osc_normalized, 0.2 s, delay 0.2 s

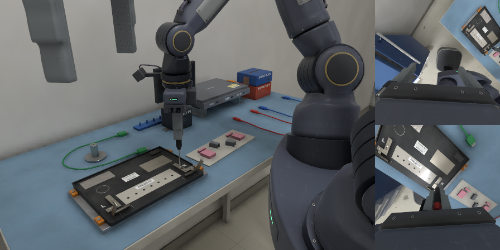R 397 -131 127, 0 0 -100, 13 -99 0, 15. L 366 255 391, 0 0 -100, 0 -100 0, 110. Base. Camera 230 501 435, 20 -89 -40, -98 -21 -2

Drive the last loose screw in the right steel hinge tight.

[0.000, -0.002, -0.007, -0.002, 0.001, -0.290, 1.00, 0.000, 0.000, 0.000, 0.000, 0.000, 0.000, -1.00, 0.000, 0.000, 0.000]
